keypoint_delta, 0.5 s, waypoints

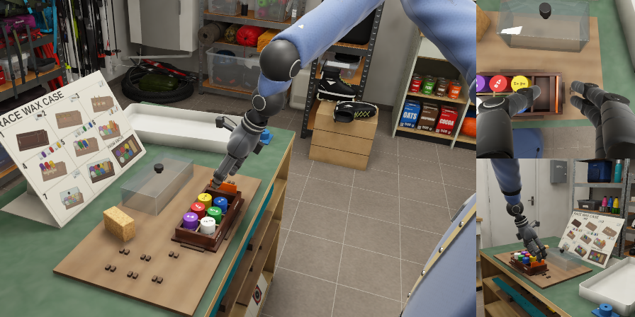R -5 586 909, -36 92 19, 38 -4 93, 55, tips 0 -40 177, 15 38 178, -15 39 178. Camera 687, 3 51 86, 100 -6 0

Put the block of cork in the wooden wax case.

R444493444441463547517498518t500494500i500507500m500505500
